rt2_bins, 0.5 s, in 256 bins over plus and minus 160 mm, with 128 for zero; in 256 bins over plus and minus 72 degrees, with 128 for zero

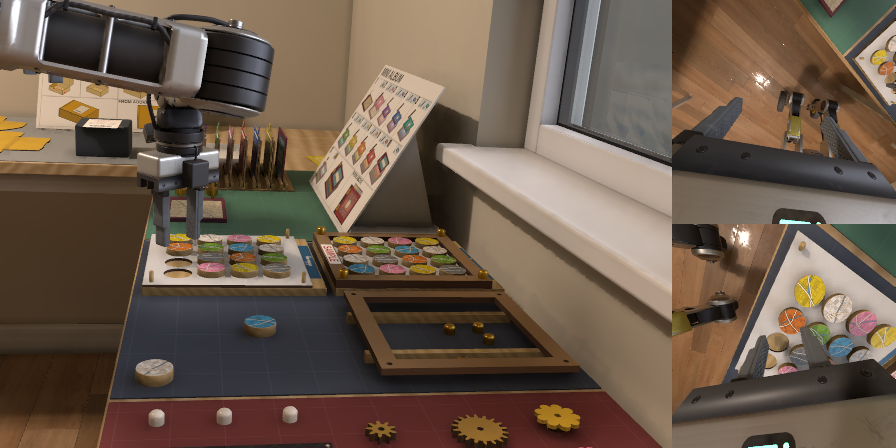R 410 -61 51, 0 0 -100, 97 23 0, 45. L 324 240 249, 0 0 -100, 0 -100 0, 110. Base. Camera -91 -1027 384, 61 74 -27, 78 -62 7

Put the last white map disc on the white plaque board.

0 76 40 128 128 128 94 150 128 128 128 128 128 128 0 128 128 128
